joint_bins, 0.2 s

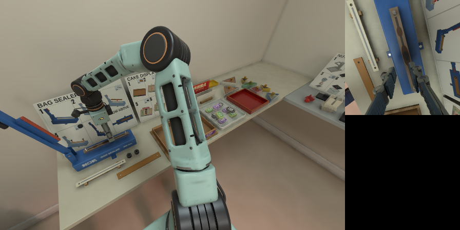R joints 23 43 52 96 -38 61 -50, 535 114 126, 0 -1 -100, 100 1 0, 33. Torso joints 350. Base. Camera -9 91 673, 62 -40 -68, -54 -84 0

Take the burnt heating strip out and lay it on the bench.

121 135 125 118 126 131 128 60 128 128 128 128
